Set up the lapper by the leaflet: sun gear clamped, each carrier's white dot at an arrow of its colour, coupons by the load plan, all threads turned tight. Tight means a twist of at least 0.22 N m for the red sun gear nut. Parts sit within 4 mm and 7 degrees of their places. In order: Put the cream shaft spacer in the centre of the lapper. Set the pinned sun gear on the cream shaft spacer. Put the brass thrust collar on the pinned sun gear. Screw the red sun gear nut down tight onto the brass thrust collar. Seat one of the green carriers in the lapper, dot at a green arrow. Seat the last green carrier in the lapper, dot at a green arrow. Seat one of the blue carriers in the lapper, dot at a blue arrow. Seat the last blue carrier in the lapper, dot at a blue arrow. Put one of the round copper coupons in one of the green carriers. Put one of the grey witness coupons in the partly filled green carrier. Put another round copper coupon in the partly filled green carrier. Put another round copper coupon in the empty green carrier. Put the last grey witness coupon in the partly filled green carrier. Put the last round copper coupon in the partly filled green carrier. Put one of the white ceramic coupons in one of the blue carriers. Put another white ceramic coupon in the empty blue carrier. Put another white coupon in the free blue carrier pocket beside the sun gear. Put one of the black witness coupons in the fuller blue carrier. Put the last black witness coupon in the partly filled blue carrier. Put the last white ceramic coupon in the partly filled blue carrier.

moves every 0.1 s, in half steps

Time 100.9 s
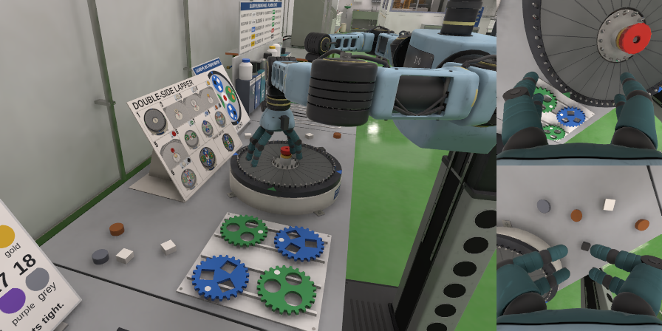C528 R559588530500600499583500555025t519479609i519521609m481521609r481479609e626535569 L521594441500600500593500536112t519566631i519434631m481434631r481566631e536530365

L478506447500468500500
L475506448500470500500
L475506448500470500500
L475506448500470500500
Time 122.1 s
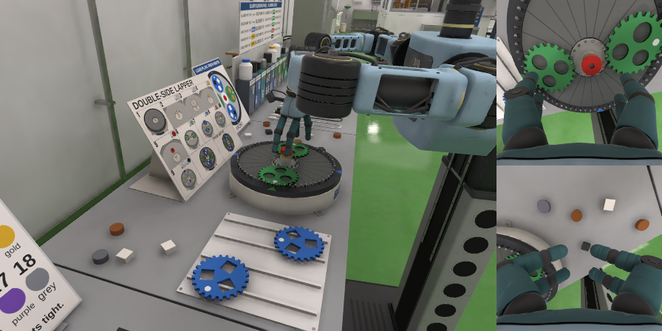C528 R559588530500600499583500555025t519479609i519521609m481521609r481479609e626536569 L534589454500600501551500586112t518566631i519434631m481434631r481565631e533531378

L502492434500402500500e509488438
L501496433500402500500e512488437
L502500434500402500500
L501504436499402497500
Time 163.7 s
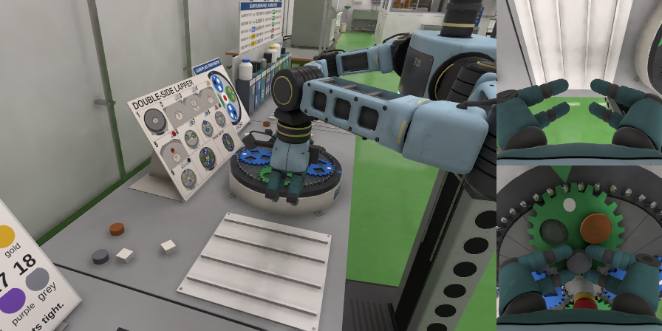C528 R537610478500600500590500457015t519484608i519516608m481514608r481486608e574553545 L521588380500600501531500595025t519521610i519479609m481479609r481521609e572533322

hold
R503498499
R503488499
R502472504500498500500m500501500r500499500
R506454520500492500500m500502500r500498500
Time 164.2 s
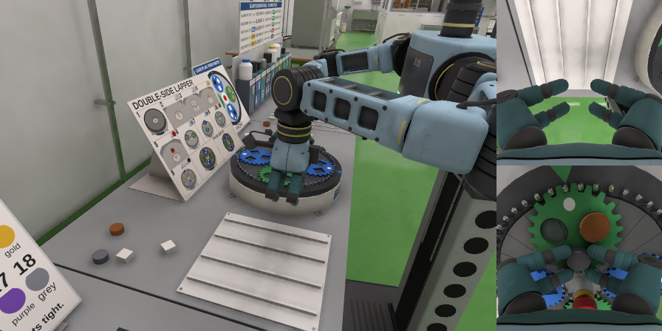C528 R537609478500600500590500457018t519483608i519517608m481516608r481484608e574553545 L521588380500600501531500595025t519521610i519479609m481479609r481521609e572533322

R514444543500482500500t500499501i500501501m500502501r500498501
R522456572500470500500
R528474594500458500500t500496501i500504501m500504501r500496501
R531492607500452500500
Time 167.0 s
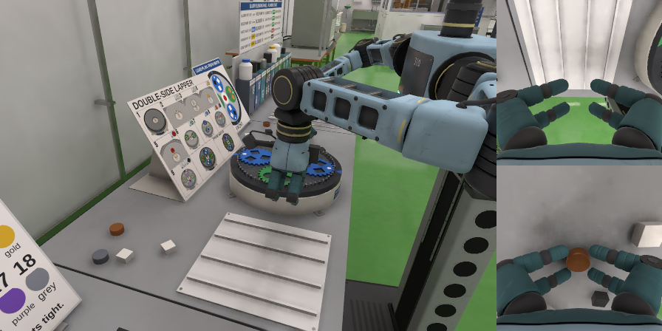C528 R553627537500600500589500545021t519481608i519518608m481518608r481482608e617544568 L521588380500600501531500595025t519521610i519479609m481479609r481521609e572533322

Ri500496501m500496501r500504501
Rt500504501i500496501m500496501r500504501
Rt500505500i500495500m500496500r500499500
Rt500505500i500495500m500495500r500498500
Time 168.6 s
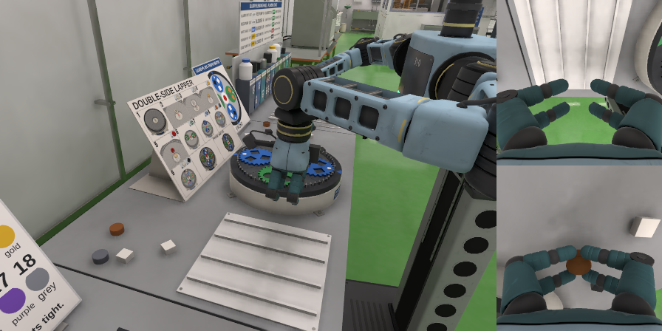C528 R552620534500600500585500552003t519489607i519509607m481511608r481488607e617543568 L521588380500600500531500595025t519521610i519479609m481479609r481521609e572533322

R460422399500426500500t500506496i500491494m500488490r500512492e421500488
R457424390501418498500i500491493m500487489r500512491e406504481
R455428384501414498500m500488490e395504472
R456436380500412500500
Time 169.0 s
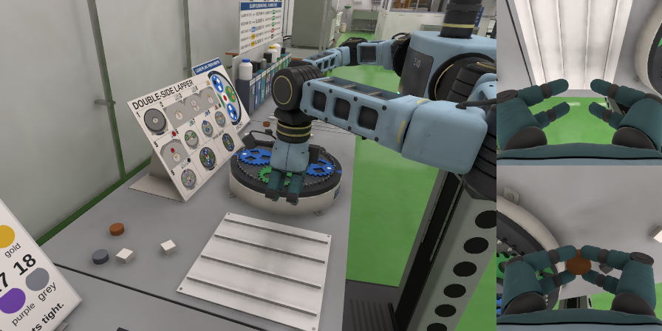C528 R545608517500600500555500584003t519490607i519509607m481511608r481488607e603544565 L521588380500600500531500595025t519521610i519479609m481479609r481521609e572533322

R453448376500412500500
R455468377500414500500
R458492384500422500500
R469514409497438501500
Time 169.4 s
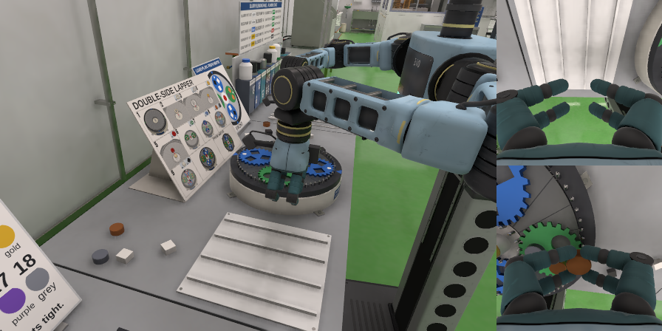C528 R536602495501600501504499600003t519490607i519509607m481511608r481488607e584545556 L521588380500600500531500595025t519521610i519479609m481479609r481521609e572534322

R483532443497462501500
R495536474i500492494r500511492
hold
hold
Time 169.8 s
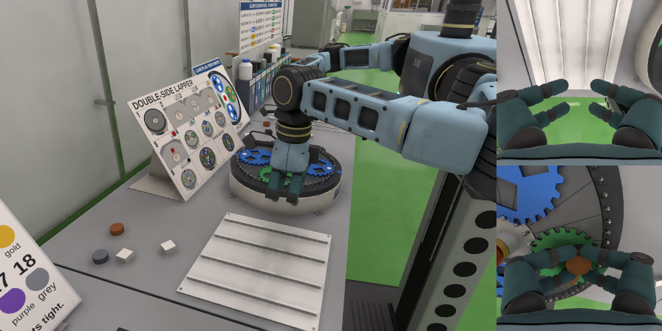C528 R535607490501600500492500600003t519490607i519509607m481511608r481488607e579548552 L521588380500600501531500595025t519521610i519479609m481479609r481521609e572534322

R502504501
hold
hold
R501500503
R501502503
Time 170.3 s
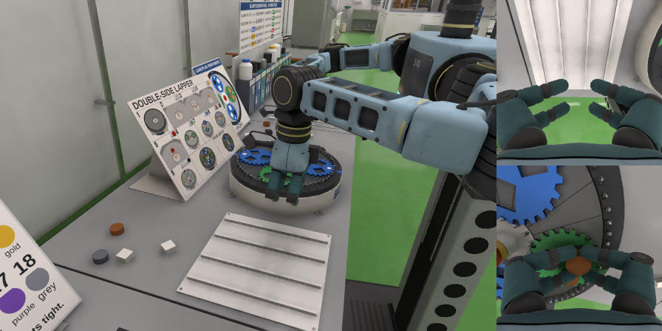C528 R534607490500600500492500600003t519490607i519509607m481511608r481488607e579548552 L521588380500600501531500595025t519521610i519479609m481479609r481521609e572534322

R502508501
R502514501
R502516501
R503514502
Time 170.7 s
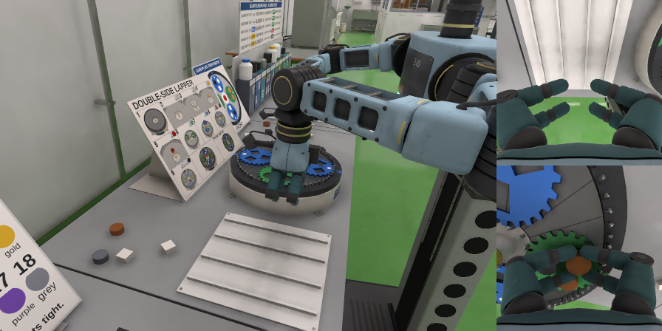C528 R534609490500600500493500600003t519490607i519509607m481511608r481488607e579549552 L521588380500600501531500595025t519521610i519479609m481479609r481521609e572534322

hold
hold
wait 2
R502500501t500503498i500496497m500494495r500506496
Rt500499500i500499500m500499500r500499500
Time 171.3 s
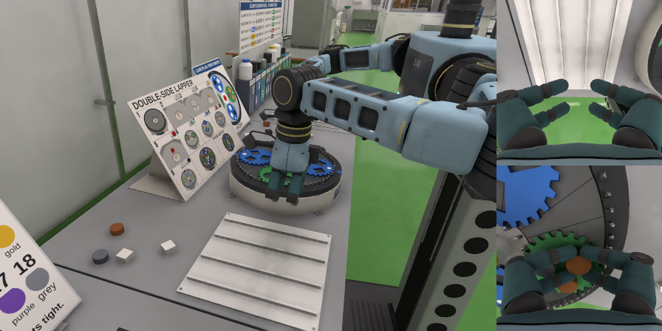C528 R534610490500600500493500600003t519490607i519509607m481511608r481488607e579549552 L521588380500600501531500595025t519521610i519479609m481479609r481521609e572534322

Rt500498500i500502500m500502500r500498500
Rt500496500i500505500m500505500r500496500
Rt500496500i500505500m500505500r500496500
hold
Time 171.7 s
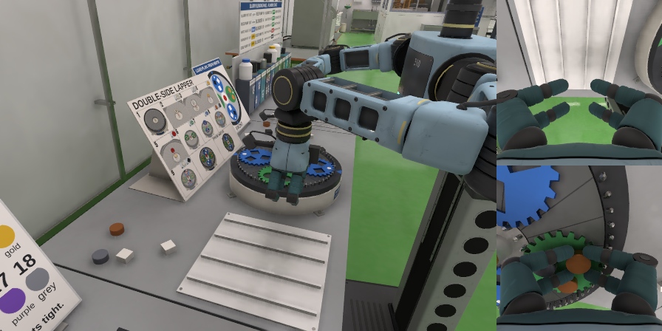C528 R534610490500600500493500600009t519486607i519512607m481514608r481485607e579549552 L521588380500600501531500595025t519521610i519479609m481479609r481521609e572534322

Rt500498500i500502500m500503500r500497500
hold
R503492499r500499500
R503480499
R499466513500504500500i500502500r500501500
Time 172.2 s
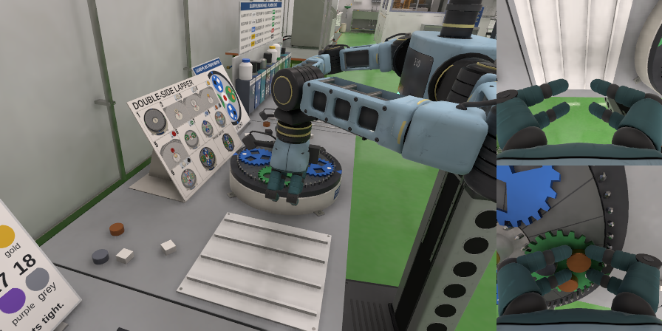C528 R534610490500600500493500600014t519484607i519515607m481517607r481482607e579549552 L521588380500600501531500595025t519521610i519479609m481479609r481521609e572534322

R494452536500512500500t500499501i500502501m500500501r500501501
R491454569500522500500i500503501m500501501
R488470602500532500500t500499501r500500501
R489490627500538500500t500496501i500505501m500504501r500497501
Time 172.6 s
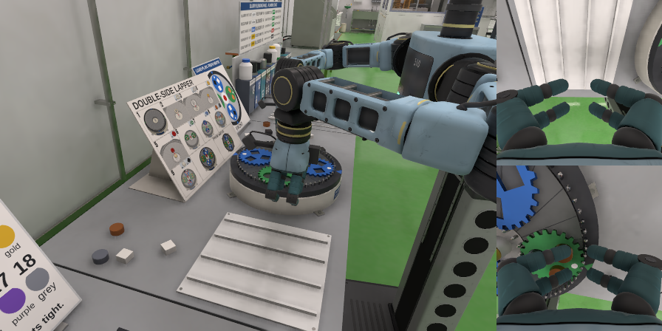C528 R533603499500600500503500600018t519483608i519517608m481518608r481482608e584546556 L521588380500600501531499595025t519521610i519479609m481479609r481521609e572534322

R488504640500542500500i500504501
R491512644502544501500r500497501
R491516644503544499500
R491518644503544499500
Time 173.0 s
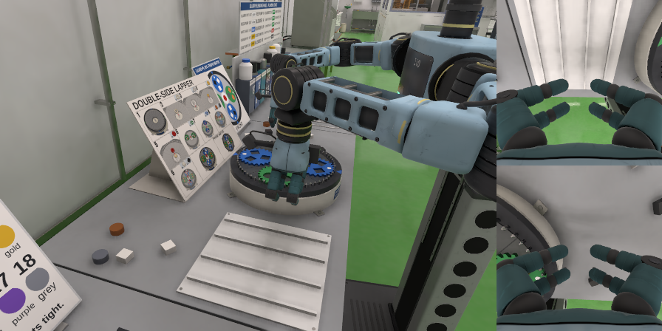C528 R531604522500600499527501596025t519479609i519521609m481521609r481480609e595544563 L521588380500600501531500595025t519521610i519479609m481479609r481521609e572534322

R489518643502544501500
R491518644502544501500e534490513
R491518644502544501500
R491518644502546501500
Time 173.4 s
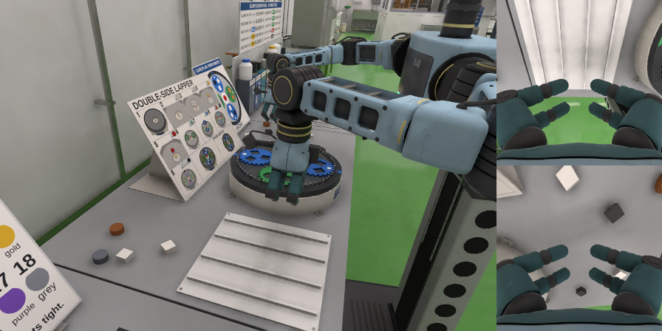C528 R528607545500600499550500587025t519479609i519521609m481521609r481479609e602543565 L521588380500600501531500595025t519521610i519479609m481479609r481521609e572533322

R491518644502544501500
R491520644502544501500
R492522642502544501500
R491524635502542501500
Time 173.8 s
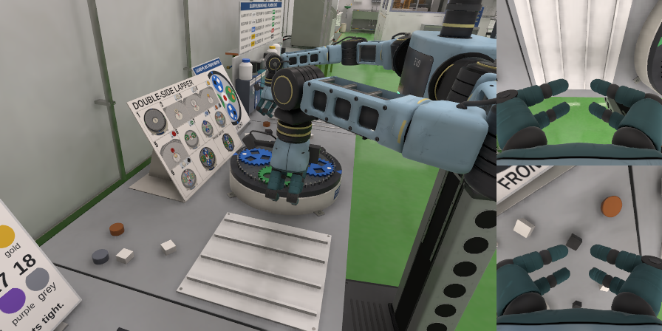C528 R526611569500600499570501571025t519479609i519521609m481521609r481479609e602544565 L521588380500600501531500595025t519521610i519479609m481479609r481521609e572533322

R492528621504538500500
R494534592504530500500
R497542556
R499540525
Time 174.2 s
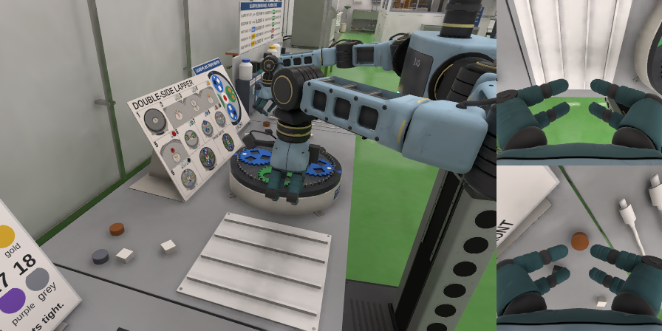C528 R525616586501600499582500557025t519479609i519521609m481521609r481479609e597546563 L521588380500600500531500595025t519521610i519479609m481479609r481521609e572533322

hold
hold
hold
hold
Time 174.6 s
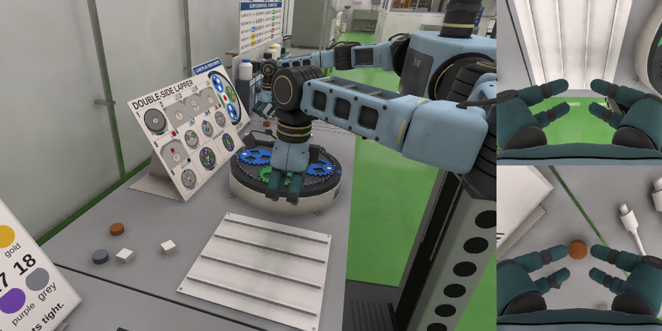C528 R525619587500600500582500557025t519479609i519521609m481521609r481479609e596547562 L521588380500600501531500595025t519521610i519479609m481479609r481521609e572533322

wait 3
R502498497
hold
hold
R501498498
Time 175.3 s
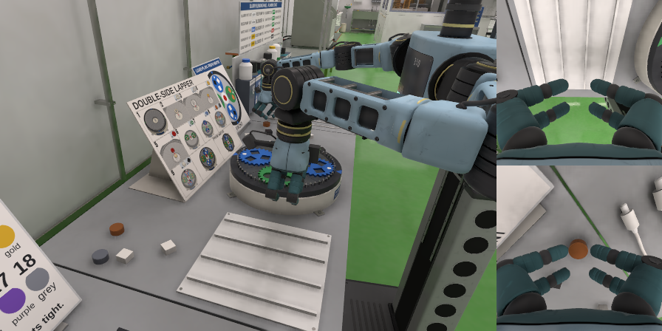C528 R525619586500600500582500557025t519479609i519521609m481521609r481479609e596547562 L521588380500600501531500595025t519521610i519479609m481479609r481521609e572533322

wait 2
R501518498
R501534498
R501542498
R503538499r500501500
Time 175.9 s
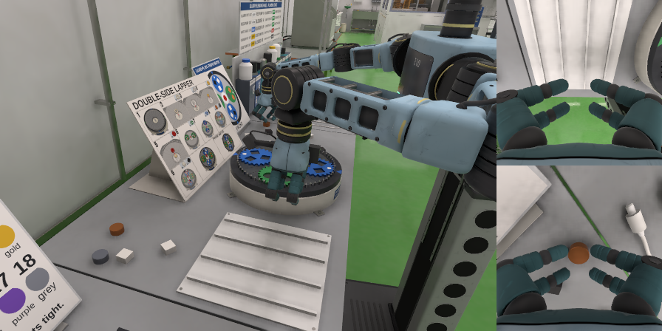C528 R525624586500600500582500557025t519479609i519521609m481521609r481479609e595549561 L521588380500600501531500595025t519521610i519479609m481479609r481521609e572533322

R504528498t500502499i500497499m500497499r500504498
R503518499t500501500i500499500m500499500r500501500
R501510498t500502499i500496498m500496498r500503498
Rt500500501i500500501m500500501r500500501
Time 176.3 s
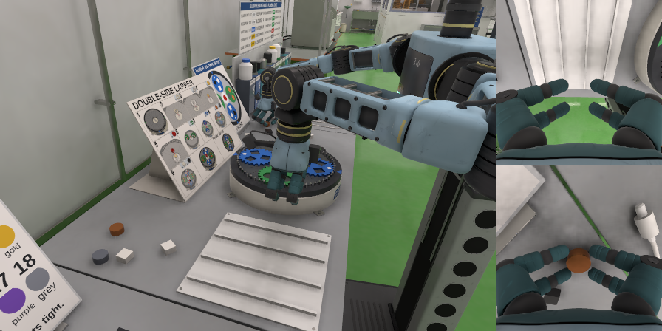C528 R525628586500600500582500557022t519481609i519519608m481519608r481481608e594551561 L521588380500600501531500595025t519521610i519479609m481479609r481521609e572533322

Ri500500501m500500501
Rt500504501i500496501m500496501r500504501
R503498499t500505500
Rt500505500i500495500m500495500r500505500
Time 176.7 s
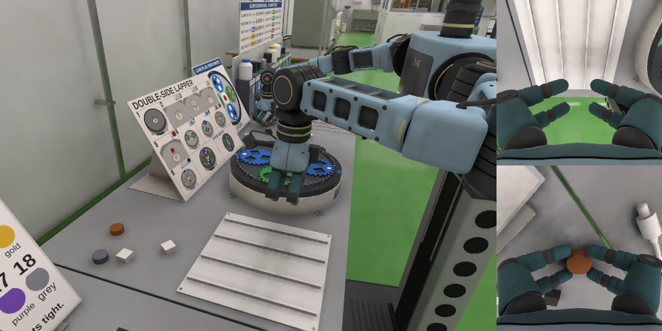C528 R525628586500600500582500557016t519484609i519516609m481517609r481484609e594551560 L521588380500600501531500595025t519521610i519479609m481479609r481521609e572533322

Rt500505500i500495500m500495500r500505500
Rt500505500i500495500m500495500r500505500
Rt500501500i500499500m500499500r500501500
Rt500504496i500493495m500493495r500507495
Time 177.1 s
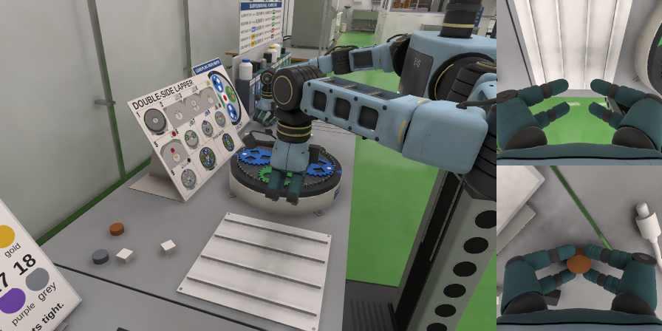C528 R525628586500600500582500557008t519488610i519512610m481513610r481488610e594551560 L521588380500600501531500595025t519521610i519479609m481479609r481521609e572533322

Rt500508492i500487489m500487489r500513489
Rt500509492i500486488m500486488r500514488
R501492498t500505496i500491493m500493494r500508493
R501484498t500504497i500492494m500494496r500506495
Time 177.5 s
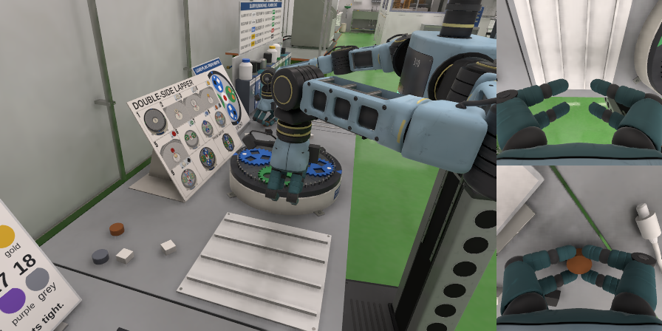C528 R525628586500600500582500557006t519489608i519511608m481510607r481490608e594551561 L521588380500600500531500595025t519521610i519479609m481479609r481521609e572533322

R503468495i500493494m500495496
R502454485500502500500
R503446455500506500500
R504448420500510500500t500505497i500492494m500494496r500507495
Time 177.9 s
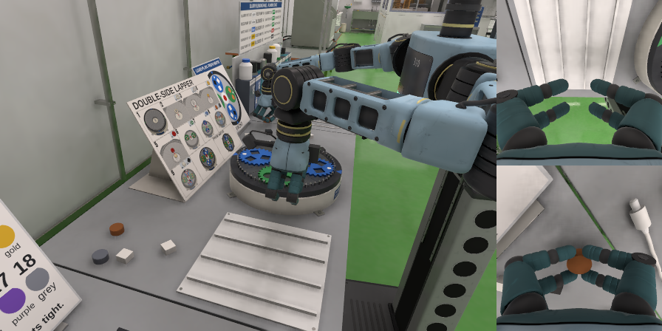C528 R525622584500600500583500556006t519489608i519511608m481510607r481490608e596548562 L521588380500600500531500595025t519521610i519479609m481479609r481521609e572533322

R505452391500514500500t500506496i500490492m500492494r500509493
R505456375498516499500t500507495i500489491m500491493r500510492e517478510
R505458368497518501500
R505462363498518499500
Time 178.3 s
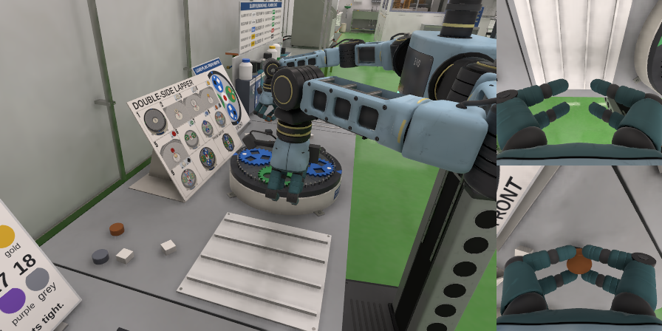C528 R525616568500600501587500550006t519489608i519511608m481510607r481490608e601545565 L521588380500600500531500595025t519521610i519479609m481479609r481521609e572533322

R505464363498518499500t500506495
R504464362498516499500
R505464363498516499500
R505464363498516499500
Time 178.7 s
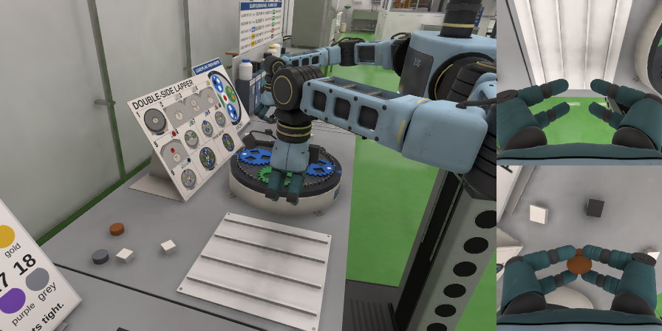C528 R526609544500600501592500540006t519489608i519511608m481510607r481490608e599544564 L521588380500600500531500595025t519521610i519479609m481479609r481521609e572533322

R506466361498516499500
R506466361498518499500
R505466360497518501500
R504464362497518501500
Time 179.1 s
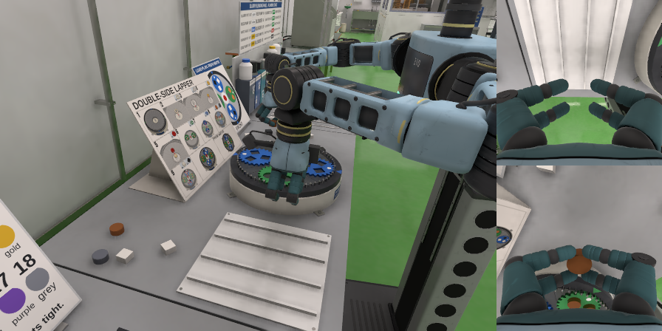C528 R526604521500600501595500531006t519489607i519511608m481510607r481490608e592545561 L521588380500600500531500595025t519521610i519479609m481479609r481521609e572533322

R505466363498516499500
R505466363498516499500e427498451
R507468364498516499500e425498443
R507466364500518500500e423494435
